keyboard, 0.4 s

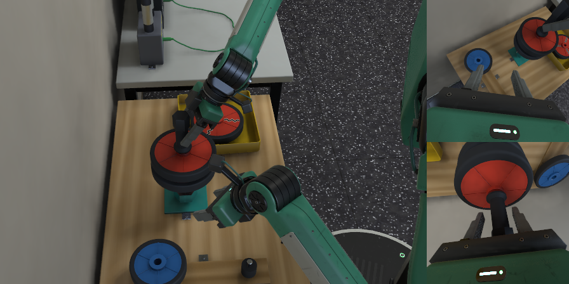R -71 871 854, -56 81 -17, 24 -3 -97, 58. L -4 827 603, -52 75 40, 61 0 79, 58. Camera 1125, 0 73 69, 100 0 0

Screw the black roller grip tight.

R> a2 r14 i2 e6 l14
